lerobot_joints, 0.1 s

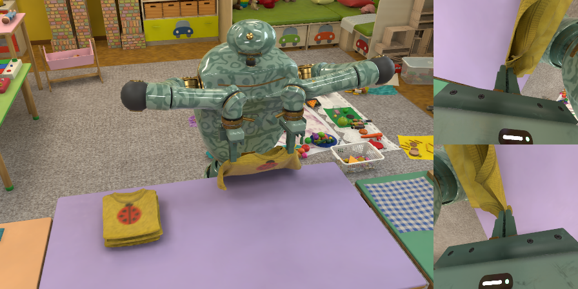R joints 136 40 -102 135 135 -96 31, 392 -131 921, 8 1 -100, 100 0 8, 2. L joints 135 27 -99 129 134 -94 37, 395 72 923, 9 -1 -100, -100 -1 -9, 3. Torso joints 168. Base. Camera 1423 -425 1683, -81 19 -55, 23 97 -1
{"right_j1.pos": 135.9, "right_j2.pos": 39.5, "right_j3.pos": -101.5, "right_j4.pos": 135.2, "right_j5.pos": 135.0, "right_j6.pos": -95.5, "right_j7.pos": 31.0, "right_grip.pos": 2, "left_j1.pos": 134.6, "left_j2.pos": 27.2, "left_j3.pos": -99.3, "left_j4.pos": 128.8, "left_j5.pos": 134.5, "left_j6.pos": -93.6, "left_j7.pos": 36.9, "left_grip.pos": 3, "t1.pos": 168.3, "forward.pos": 0.0, "left.pos": 0.0, "turn_left.pos": 0.0}

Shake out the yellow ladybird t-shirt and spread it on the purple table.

{"right_j1.pos": 136.0, "right_j2.pos": 39.5, "right_j3.pos": -101.5, "right_j4.pos": 135.2, "right_j5.pos": 135.1, "right_j6.pos": -95.6, "right_j7.pos": 31.0, "right_grip.pos": 0, "left_j1.pos": 134.7, "left_j2.pos": 27.1, "left_j3.pos": -99.3, "left_j4.pos": 128.7, "left_j5.pos": 134.6, "left_j6.pos": -93.7, "left_j7.pos": 36.9, "left_grip.pos": 0, "t1.pos": 168.3, "forward.pos": 0.3, "left.pos": 0.0, "turn_left.pos": 0.0}
